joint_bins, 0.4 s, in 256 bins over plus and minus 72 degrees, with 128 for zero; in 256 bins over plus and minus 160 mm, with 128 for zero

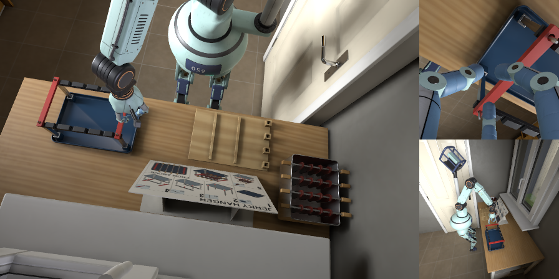R joints 28 21 117 4 38 55, 376 -201 194, 0 -1 -100, 8 -100 1, 40, tips 0 -16 147, 14 8 147, -46 26 150. Torso joints 306. Base. Camera 689 14 993, -32 6 -95, -14 99 10

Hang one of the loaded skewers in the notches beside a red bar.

105 123 134 123 127 140 81 128 128 128 128 128 128 123 131 128 128 128 128 128
